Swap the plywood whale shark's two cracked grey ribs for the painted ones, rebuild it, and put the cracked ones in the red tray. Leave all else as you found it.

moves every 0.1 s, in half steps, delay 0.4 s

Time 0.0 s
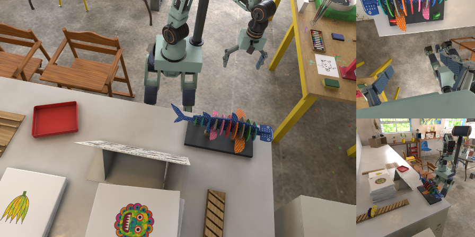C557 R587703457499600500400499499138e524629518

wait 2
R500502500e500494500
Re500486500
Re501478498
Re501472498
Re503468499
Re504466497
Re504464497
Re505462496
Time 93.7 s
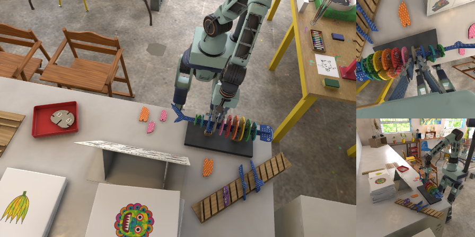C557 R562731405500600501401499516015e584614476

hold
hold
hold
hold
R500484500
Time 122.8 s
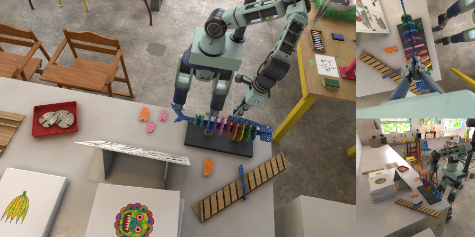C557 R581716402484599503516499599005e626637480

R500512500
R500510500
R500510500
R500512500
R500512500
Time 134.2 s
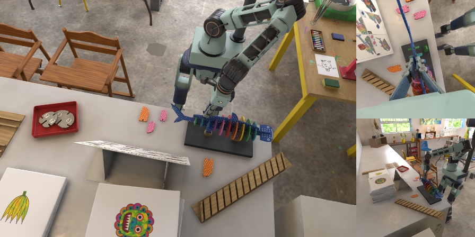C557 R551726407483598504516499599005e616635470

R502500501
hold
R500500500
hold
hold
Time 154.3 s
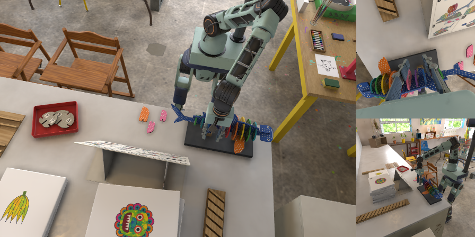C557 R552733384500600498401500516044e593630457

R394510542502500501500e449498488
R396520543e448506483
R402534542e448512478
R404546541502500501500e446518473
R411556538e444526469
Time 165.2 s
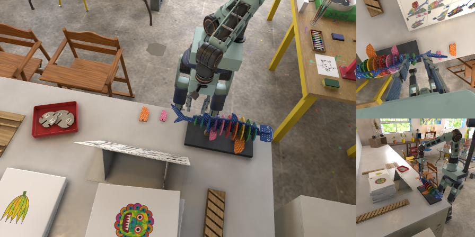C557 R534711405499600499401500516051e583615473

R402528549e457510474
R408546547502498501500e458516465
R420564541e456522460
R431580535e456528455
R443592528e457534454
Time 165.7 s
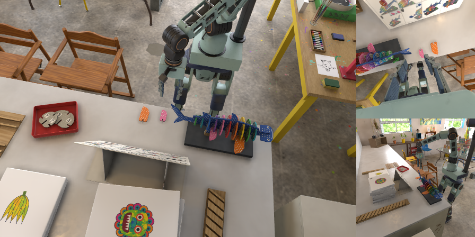C557 R506710419500600499401500516056e571613473

R456600522e457538454
R469604515e461542455
R481602510
R490594506
R495574504
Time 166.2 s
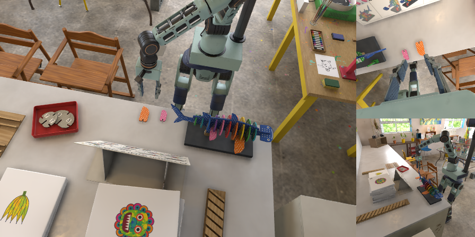C557 R485729431501600500401501515056e557620461

R499546502
R500524500
R501510498
R501502498500500500500
hold
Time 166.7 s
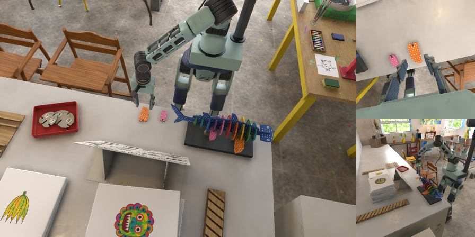C557 R480755434500600500401500515056e546631451

hold
R501510498
R501522498
R501536498
R501542498500502500500e491526479
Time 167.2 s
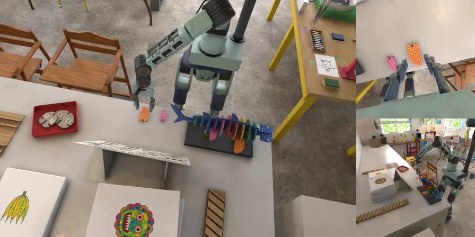C557 R480758434500600500401500515056e545632450

R501538498e494524483
R501524498
R502512501
hold
R500502500
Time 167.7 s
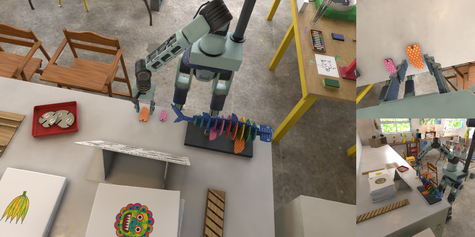C557 R480765433500600500401500515056e543636447

hold
R500500500500500500474
hold
hold
hold
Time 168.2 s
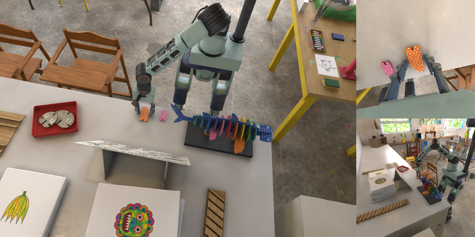C557 R481769433500600500401500516056e542638446

hold
hold
hold
hold
R500486500
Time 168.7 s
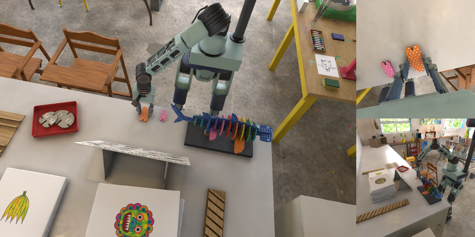C557 R481769433500600500401500516041e542638446

R503468499
R520444502
R540428502
R570428502
R595440502503500499500e584448542
R608454503e587456546
R615466502e581460552
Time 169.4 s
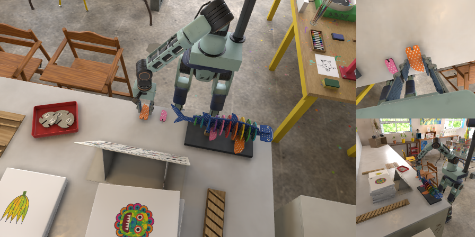C557 R482762433500600500401500516041e546634449

R617478503
R620484502
R620486502
R618484501e557480559
R618484501e553486557
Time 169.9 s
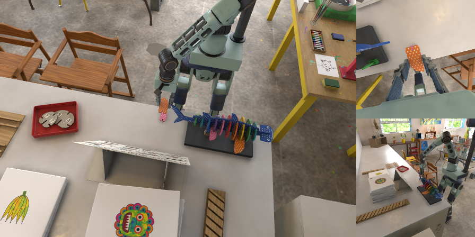C557 R508747433499600500401499516041e567619462

R619486504e545488559
R619486504
R620486502503500499500
R620486502504500497500
R620486502e532500545
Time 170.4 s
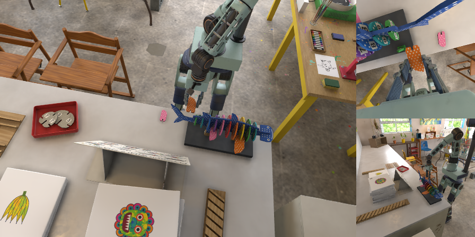C557 R541742433499600500401499516041e585612479

R618486501e534504542
R616490498e537510532
R603504488e543518510
R577516481e543522489
R543520476e530520478
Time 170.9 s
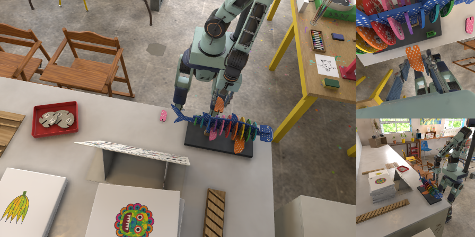C557 R573738433499600502401498516041e596610494

R514518478e515516476
R503512486
hold
hold
hold
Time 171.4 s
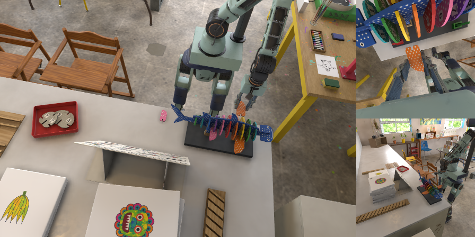C557 R596740429499600502401498516041e607615496

hold
R496498500
hold
R496498495
R496500491
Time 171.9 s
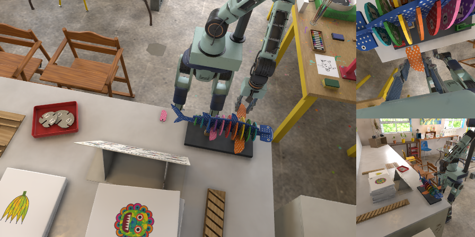C557 R597741428500600502401499516041e608617494

R497500489
R500500488
R500500488
R499500490
R497500489
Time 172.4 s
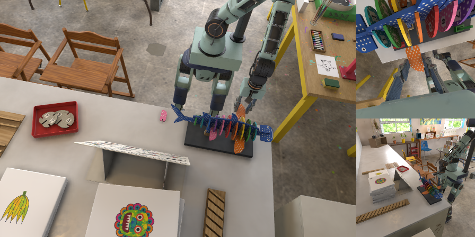C557 R596741426500600502401499516041e607617493

R498500487
R500500488
R500500488
R499500490
R499498490
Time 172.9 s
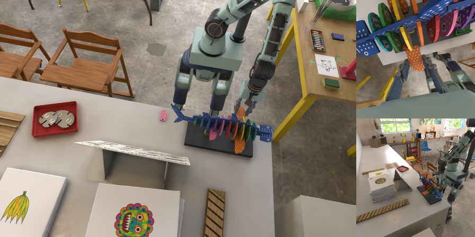C557 R595741423500600502401499516041e608618491

R498498487
R498500487
R498500487498500499500
R499500490
R499500490
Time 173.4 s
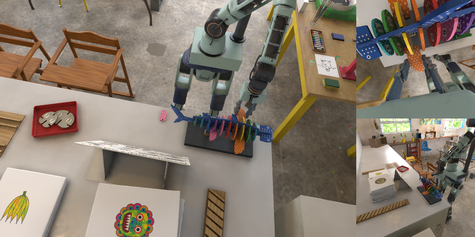C557 R595741420500600502401499516041e609619488

R498500487
R498498492
R499500497
R501500503
R500498504
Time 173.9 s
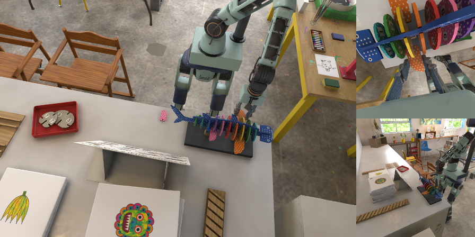C557 R595741418500600503401500516041e609620486

hold
hold
R499500502500500500511
hold
hold
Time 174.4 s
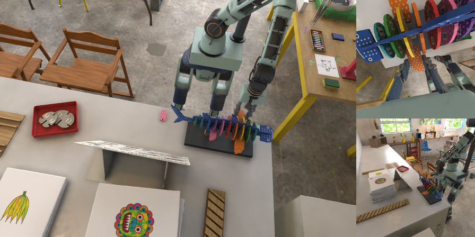C557 R595741419500600502401500516041e608619487

hold
R502498501
R500486500e502498508
R497470501
R488460505
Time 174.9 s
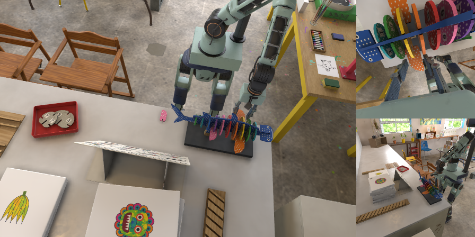C557 R595741419500600502401500516052e608619487

R473460512500500500492
R446484523
R423516533
R402534533e469490485
R393540532e472496473
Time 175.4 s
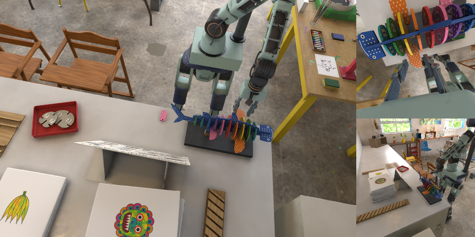C557 R593734420500600501401500516052e606617490

R386540529499500502500e466498463
R384536523e462500456
R382532519e460504448
R383530518501498503500e456508444
R380530514e450514438
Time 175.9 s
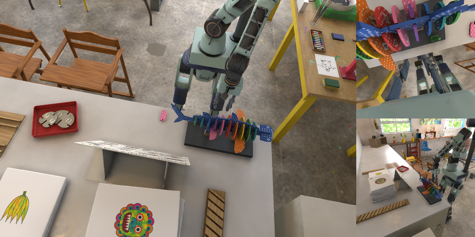C557 R566741430501600501401501515044e594612487

R379532513499500502500e444520435
R382532510e440524435
R383534509e433528436
R394530506e434530445
R407528503498500504500e440528456
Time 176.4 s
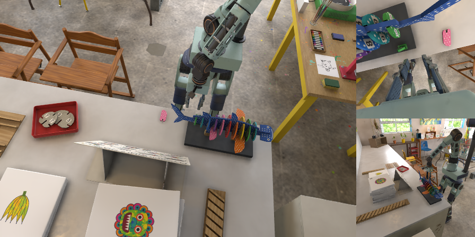C557 R536749434501600501401501515044e583614474

R435520503e456520471
R460512503499500502500e473514483
R481504501
hold
hold
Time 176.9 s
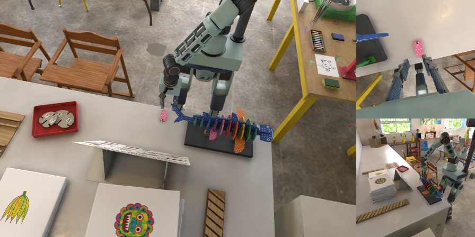C557 R508758437500600500401500515044e564622458

hold
R501510498
R504522497
R506536497
R505544498500502500500
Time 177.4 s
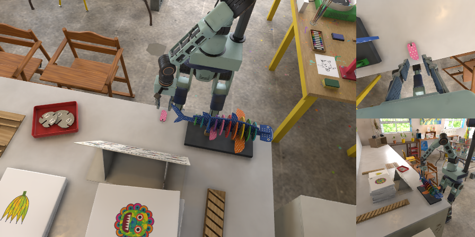C557 R504759437500600500401500515044e561624456

R503536499
R501522498
R501512498
hold
hold
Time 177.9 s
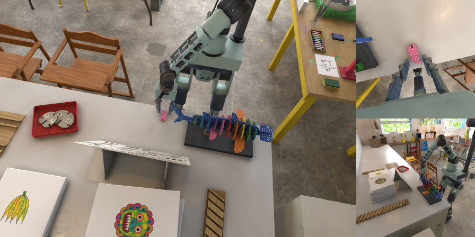C557 R505767436500600500401500515044e558628452

R499502502500500500474
hold
hold
hold
hold
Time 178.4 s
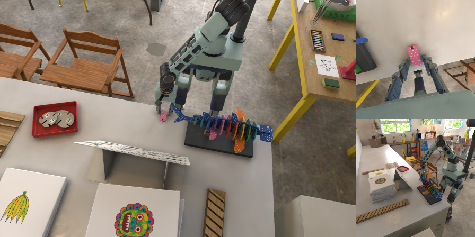C557 R505769436500600500401500515044e557629450

hold
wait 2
R500486500
R503468499
R519442499
R538426501e557456550
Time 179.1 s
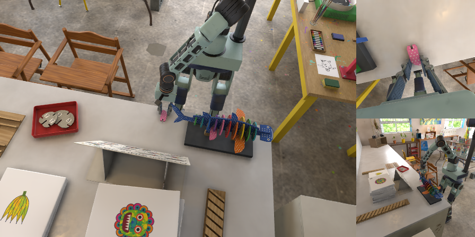C557 R505769436500600500401500515029e556629451

R567424503e573454563
R591430500
R605440501
R612450500
R614462501e554474576
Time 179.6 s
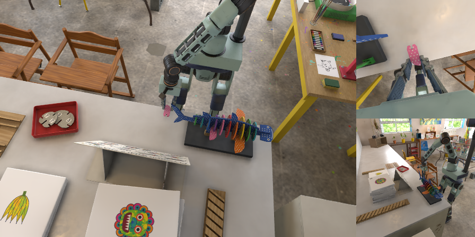C557 R511755436499600499401500515029e564622458

R615468502e547482572
R622474499
R618480494
R594494483
R572510473502502496500
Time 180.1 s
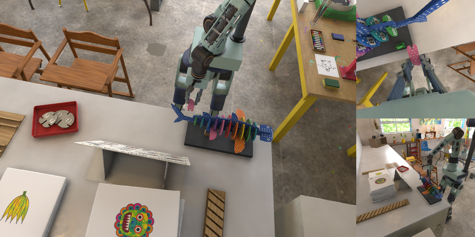C557 R540741436499600500401499515029e582611481

R541518472
R515518476
R502512488
hold
hold
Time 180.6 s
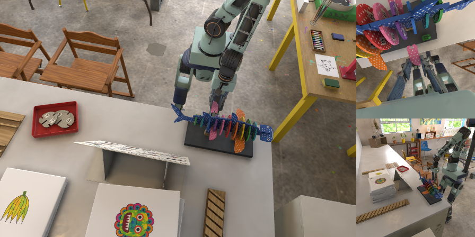C557 R566739432499600501401499516029e593610491

hold
R501500498
R500500496
R499502493502500501500
R500502491
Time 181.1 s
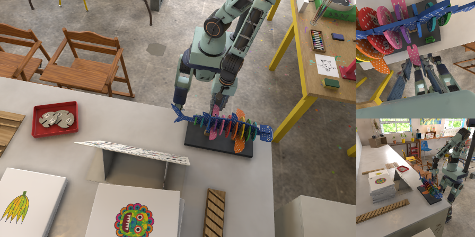C557 R566741429500600501401500516029e595612487

R499500490
R499500490
R499500490e508508493
R499500490
R499500490
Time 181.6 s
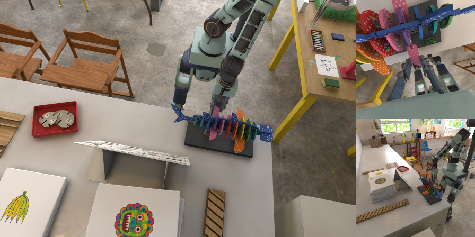C557 R567742428500600502401499516029e596613485

R497500489
R498500487
R499500490
R499500490
R499500490
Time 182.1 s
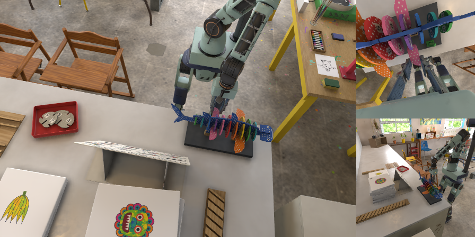C557 R566742425500600502401499516029e597615483

R499500490
R499498490
R499498490
R499500490
R500500488
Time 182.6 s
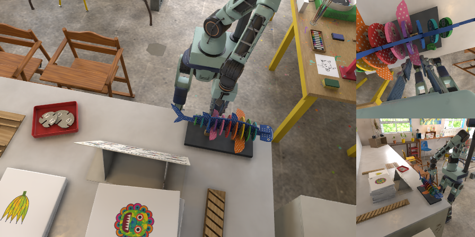C557 R565742422500600502401499516029e597616481

R500500488
R498500487
R498502492
R499502497
R501502503
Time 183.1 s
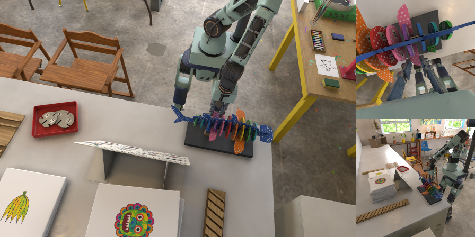C557 R565741420500600502401499516029e598617479

R501500503
R501500503
hold
R500500500
hold
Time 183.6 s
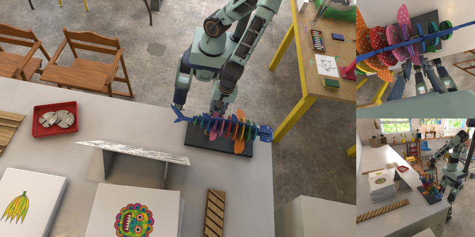C557 R565742420500600502401499516029e598617479

R500500500500500500511
hold
hold
hold
R500494500
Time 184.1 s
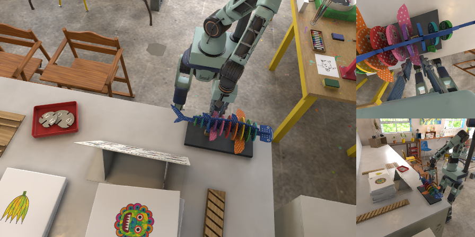C557 R565742420500600502401499516029e597617479

R500484500
R504464502
R507440508e492478544
R509440509e483476543
R504470505e469478524
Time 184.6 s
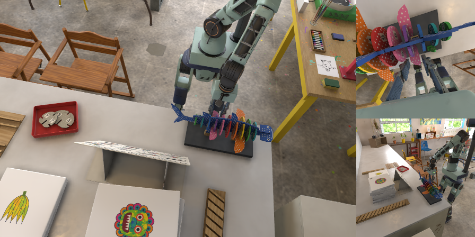C557 R565741420500600502401499516040e597616480

R500496500e460484506
Re461486501
R501494503500500500540e463486505
R503458511500500500540e453476536
R505416521500500500540
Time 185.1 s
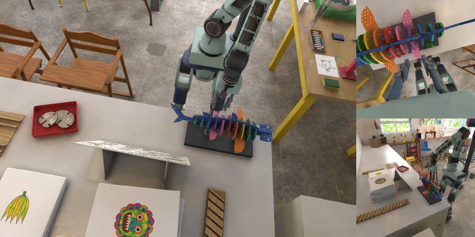C557 R566730421500600501401499516040e593611489

R502396529500500500540
R498398529501500498537
R496412523
R498426520
R502448517
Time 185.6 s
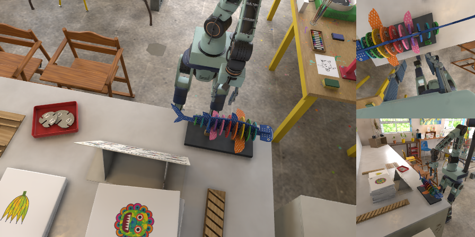C557 R567717424499600501401499516070e579605497

R500468512
R500486504502500501500
hold
hold
hold
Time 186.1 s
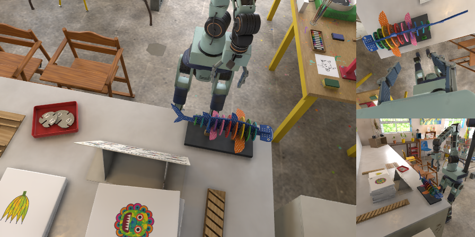C557 R567697430500600501401500516100e553602512

hold
R502500501
R503500499
hold
hold
hold
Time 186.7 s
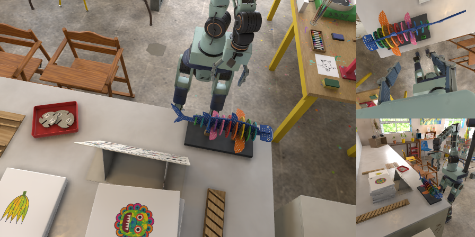C557 R567696430500600501401499516100e552602512

hold
hold
hold
hold
hold
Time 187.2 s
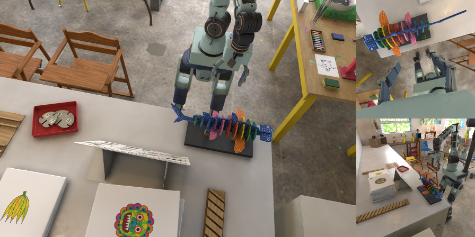C557 R567696430500600501401499516100e552602512

hold
hold
hold
hold
hold
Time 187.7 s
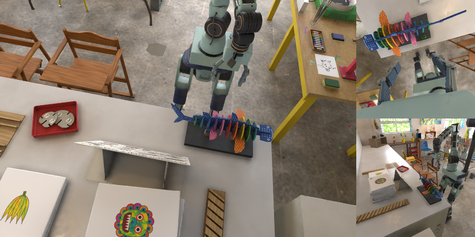C557 R567696430500600501401499516100e552602512

done
